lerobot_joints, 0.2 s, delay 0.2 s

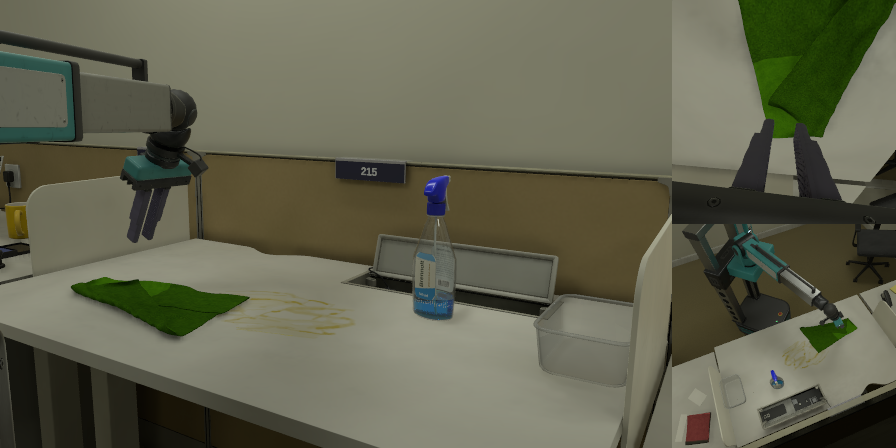R joints 23 88 251 24 -78 -67, 847 -218 124, 32 30 -90, -67 75 1, 24. Torso joints 618. Camera -429 -334 372, 96 -21 -18, -21 -98 0
{"j1.pos": 22.8, "j2.pos": 88.2, "j3.pos": 251.5, "j4.pos": 24.1, "j5.pos": -78.0, "j6.pos": -67.4, "grip.pos": 19, "t1.pos": 618.4}

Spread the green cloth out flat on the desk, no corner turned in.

{"j1.pos": 20.5, "j2.pos": 84.2, "j3.pos": 249.1, "j4.pos": 21.6, "j5.pos": -67.6, "j6.pos": -51.6, "grip.pos": 19, "t1.pos": 618.4}
